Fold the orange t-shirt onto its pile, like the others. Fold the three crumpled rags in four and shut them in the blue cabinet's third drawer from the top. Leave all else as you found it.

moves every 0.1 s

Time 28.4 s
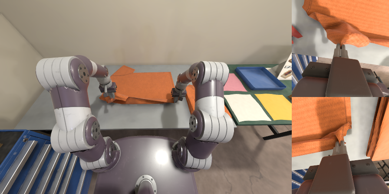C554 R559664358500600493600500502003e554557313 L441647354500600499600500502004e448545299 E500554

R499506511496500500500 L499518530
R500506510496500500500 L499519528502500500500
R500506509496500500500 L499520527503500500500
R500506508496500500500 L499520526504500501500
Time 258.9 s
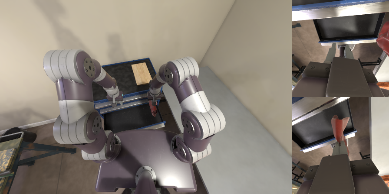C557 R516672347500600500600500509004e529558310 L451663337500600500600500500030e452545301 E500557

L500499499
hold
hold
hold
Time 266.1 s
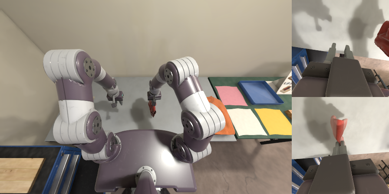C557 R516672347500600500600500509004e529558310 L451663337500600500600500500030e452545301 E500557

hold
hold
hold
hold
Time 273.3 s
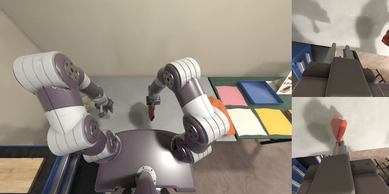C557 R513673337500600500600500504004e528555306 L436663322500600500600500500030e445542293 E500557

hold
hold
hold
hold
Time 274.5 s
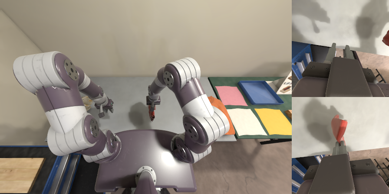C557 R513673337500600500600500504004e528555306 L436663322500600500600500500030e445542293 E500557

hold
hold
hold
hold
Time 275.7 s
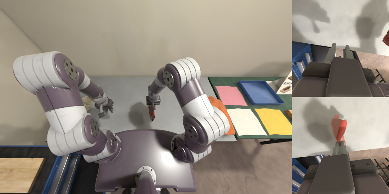C557 R513673337500600500600500504004e528555306 L436663322500600500600500500030e445542293 E500557

hold
hold
hold
hold
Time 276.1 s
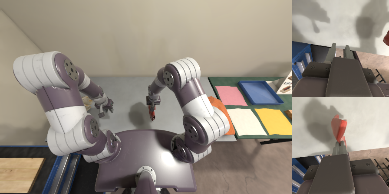C557 R513673337500600500600500504004e528555306 L436663322500600500600500500030e445542293 E500557

hold
B497500506
B491501517
B484501530
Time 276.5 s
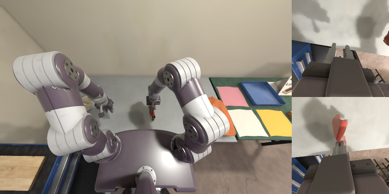C558 R513673337500600500600500504004e527555304 L436663321500600500600500500030e444542290 E500557

B478501542
B472502553
B467502562
B463501569
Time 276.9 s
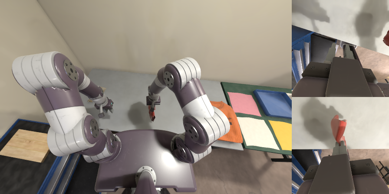C557 R513673336500600500600500504004e528555305 L436663321500600500600500500030e445542292 E500557

B461501574
B459501577
B458501579
B460501577
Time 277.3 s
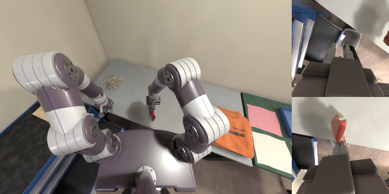C557 R514673337500600500600500504004e528555305 L436663322500600500600500500030e445542293 E500557

B461501575
B464502568
B467502561
B472501552
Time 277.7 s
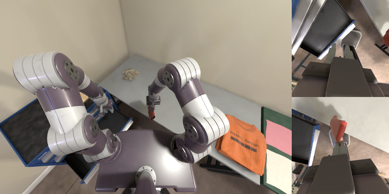C557 R514673337500600500600500504004e528555306 L436663322500600500600500500030e445542293 E500557

B478501542
B485501530
B491501518
B497501508
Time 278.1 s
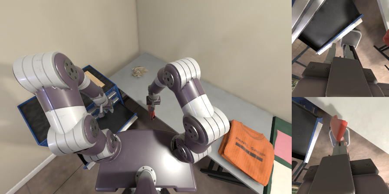C557 R513672338500600500600500504004e528555307 L436663322500600500600500500030e445542294 E500557

B499504508
B499509517
B498515529
B498520539
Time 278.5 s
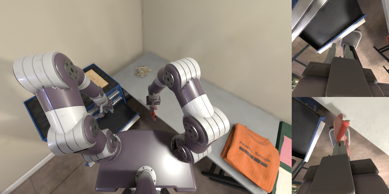C557 R513673337499600500600501504004e526555305 L435663322500600500600500500030e443542292 E500557

B497524549
B496529558
B495532565
B494535570
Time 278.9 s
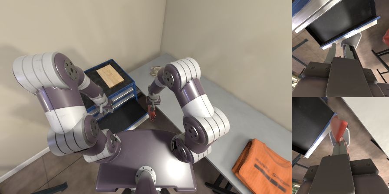C557 R513673337500600500600500504004e528555305 L436663322500600500600500500030e444542292 E500557

B493538575
B493540579
B493540581
B493540581
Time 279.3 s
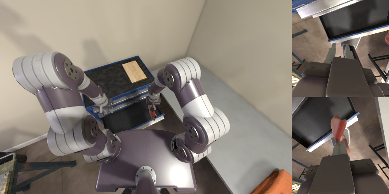C557 R513673337500600500600500504004e528555305 L436663321500600500600500500030e445542292 E500557

B493540580
B493539579
B494536574
B494533568
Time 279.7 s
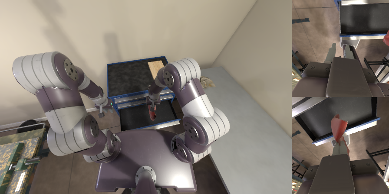C557 R514673337500600500600500504004e528555305 L436663321500600500600500500030e445542292 E500557

B495530560
B496527554
B497522544
B498517534
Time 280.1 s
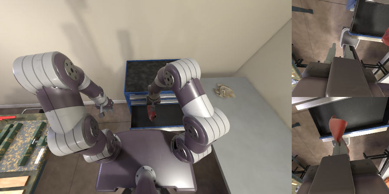C557 R514673337500600500600500504004e529555306 L437663322500600500600500500030e446542293 E500557

B499512524
B499506513
hold
hold
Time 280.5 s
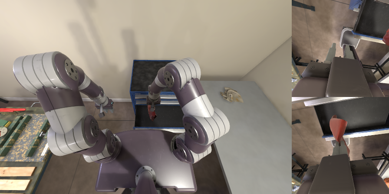C557 R514673337500600500600500504004e529555306 L437663322500600500600500500030e446542293 E500557

hold
hold
hold
hold
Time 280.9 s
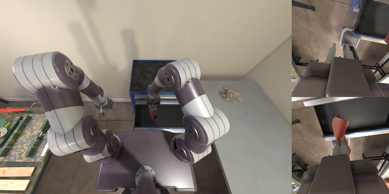C557 R513673337500600500600500504004e528555306 L436663322500600500600500500030e445542293 E500557

hold
hold
hold
hold
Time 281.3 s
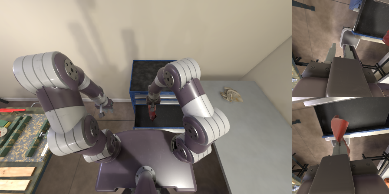C557 R513673337500600500600500504004e528555306 L436663322500600500600500500030e445542293 E500557

hold
hold
hold
hold
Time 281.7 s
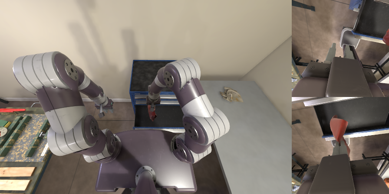C557 R513673337500600500600500504004e528555306 L436663322500600500600500500030e445542293 E500557

R501503499e500504500 L501503499e500504500
R501509499e500510500 L501509499e500510500
R500516499e500517500 L500516499e500517499
R500521499e500521500 L500521499e500521501
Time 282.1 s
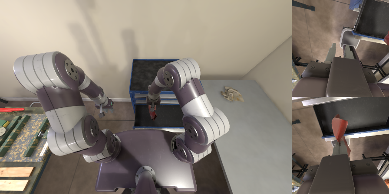C557 R513673337500600500600500504004e528556306 L436663322500600500600500500030e445542293 E500557

R500526499e499525502 L501526499e499525504
R501525499e499524502 L501525499e499524503
R501523499e500523501 L500523499e499523502
R501521499e500522500 L500521499e500522500
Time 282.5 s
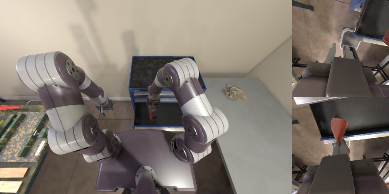C557 R513675337500600500600500504004e528556307 L436664322500600500600500500030e444543294 E500557

R500520499e500521499 L501520499e500521499
R500521499e500522500 L501521499e500522500
R501520499e500521500 L501520499e500521499
R501520499e500521500 L500520499e500521499
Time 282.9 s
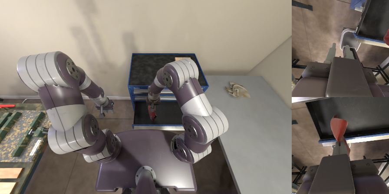C557 R513674337500600500600500504004e528556307 L436664322500600500600500500030e444543294 E500557

R501520499e500521500 L500520499e500521499
R500520499e500522499 L501520499e500521500
R500518499e501520498 L501518499e501520498
R500514499e502517496 L501514499e502517494
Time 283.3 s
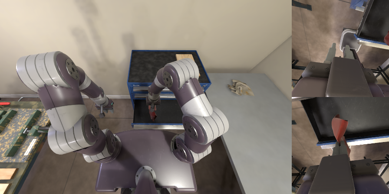C557 R513674337500600500600500504004e528556306 L436664322500600500600500500030e444543294 E500557

R501507499 L500507499e501510495
hold
hold
L501500499
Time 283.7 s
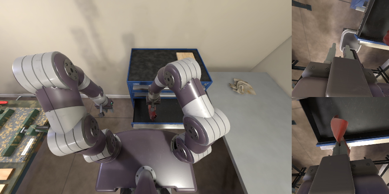C557 R513672337500600500600500504004e528555306 L436663322500600500600500500030e445542293 E500557

hold
hold
hold
hold
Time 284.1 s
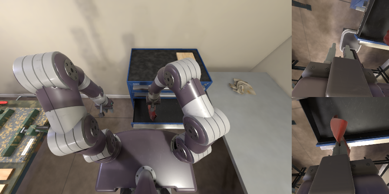C557 R513673337500600500600500504004e528555306 L436663322500600500600500500030e445542293 E500557

hold
hold
hold
hold
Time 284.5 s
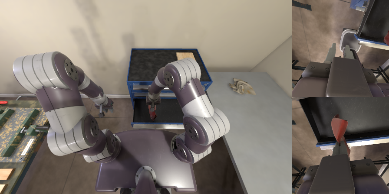C557 R513673337500600500600500504004e528555306 L436663322500600500600500500030e445542293 E500557

hold
hold
hold
hold
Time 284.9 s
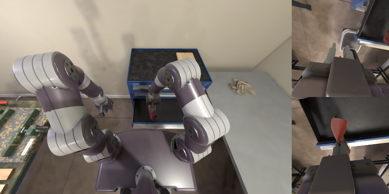C557 R513673337500600500600500504004e528555306 L436663322500600500600500500030e445542293 E500557

hold
hold
R509500500
R519500502 L500499499
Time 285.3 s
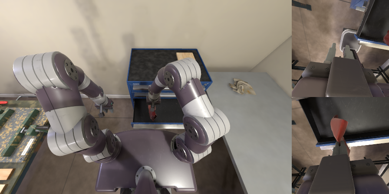C557 R515673337500600500600500504004e529555306 L436663322500600500600500500030e445542293 E500557

R529501504500501500500 L499499498500499500500
R534503505500502500500 L498499498
R536506505 L496498498500499500500
R536508505501501499500 L494498498
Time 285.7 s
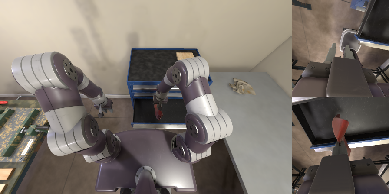C557 R528674339499600499600501502004e536556308 L435662321500600500600500501030e444542292 E500557

R533510505501502499500 L493498498500499501500
R529511504 L493498497500498501500
R525514504500501499500 L492497497
R522517504500501499500 L491497496500498500500
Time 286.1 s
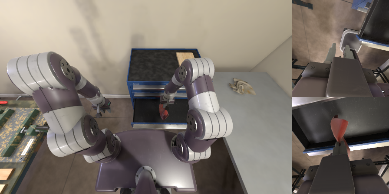C557 R540680342500600500600500500004e543559313 L432662321500600500600500503030e443542291 E500557

R519525504 L489497496500497500500
R515532504 L486496496500497500500
R504531502 L485496496500497500500
R492525500501500500500 L485496496500497500500
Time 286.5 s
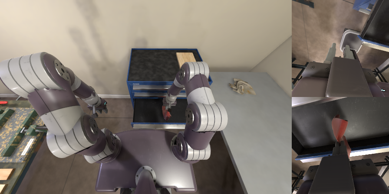C557 R546692343500600499600500499004e546569320 L426660319500600500600500507030e440541290 E500557

R478520499 L485496496500497501500
R469517499 L485496495500497501500
R466517500500500498500 L486496496500497500500
R468517500500500497500 L487496496500497500500
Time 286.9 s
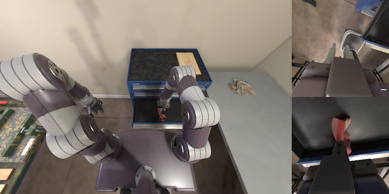C557 R536699344501600500600499499004e537577324 L421659318500600500599500511030e438541288 E500557

R470517500501500497500 L488497496500497501500
R471517499501500497500 L489497496500497501500
R471518498500500497500 L490496496500497500500
R471518499500500497500 L489496497500497500500
